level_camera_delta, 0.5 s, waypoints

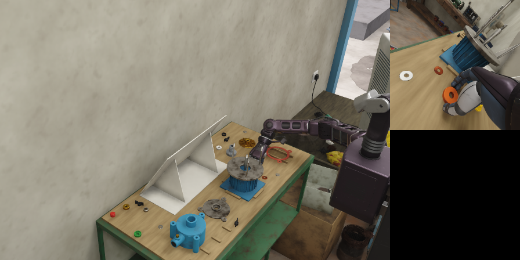R 351 1213 1573, -1 100 -2, -60 -2 -80, 40, tips 13 13 105, 20 65 106, 5 65 105, -8 34 56, -18 33 50. Base. Camera 1238, 2 54 84, 100 -5 0

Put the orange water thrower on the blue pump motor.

R500501500500500500478t500506500i500491500m500493500r500500500l500500500 B500500500
